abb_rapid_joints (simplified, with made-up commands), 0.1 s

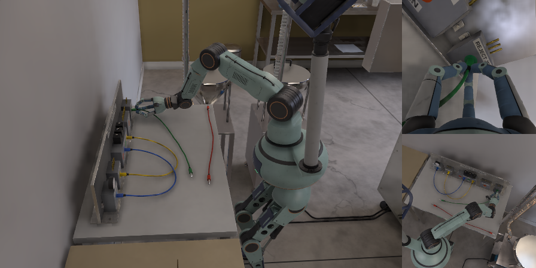R joints 40 60 88 -47 -62 83, 628 -362 903, 98 0 -21, 10 -87 49, 6, tips 0 -13 145, 8 8 144, -7 3 143. Torso joints 282. Base. Camera 437 1266 1856, -7 -82 -57, -100 7 2
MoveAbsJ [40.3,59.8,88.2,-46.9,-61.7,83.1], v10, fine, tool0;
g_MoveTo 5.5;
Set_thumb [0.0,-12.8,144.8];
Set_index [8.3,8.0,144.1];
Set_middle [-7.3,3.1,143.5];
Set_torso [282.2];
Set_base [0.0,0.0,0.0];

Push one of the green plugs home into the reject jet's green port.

MoveAbsJ [40.3,59.7,88.4,-47.3,-61.8,83.1], v30, fine, tool0;
g_MoveTo 32.4;
Set_thumb [0.0,-24.8,146.8];
Set_index [22.3,12.0,147.1];
Set_middle [-22.3,13.1,147.5];
Set_base [0.2,0.0,0.0];
